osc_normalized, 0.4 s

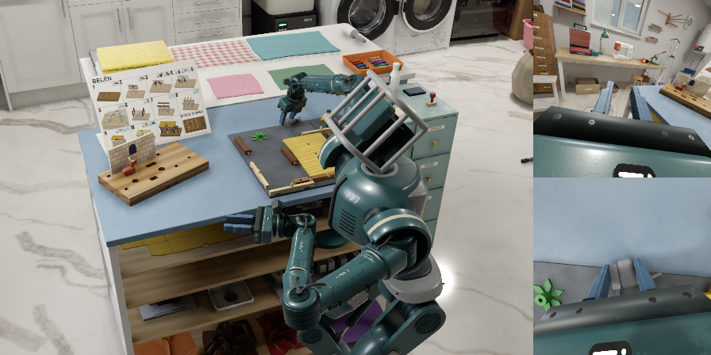R 112 -826 27, 16 -31 -94, -89 -46 0, 40. L 454 13 176, 97 -26 0, -26 -97 -1, 30. Base. Camera 602 1364 1225, -15 -82 -55, -98 18 0

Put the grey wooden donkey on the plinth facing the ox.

[0.035, 0.046, 0.132, -0.012, -0.012, -0.055, 0.45, 0.000, 0.000, 0.000, 0.000, 0.000, 0.000, 0.45, 0.000, 0.000, 0.000]
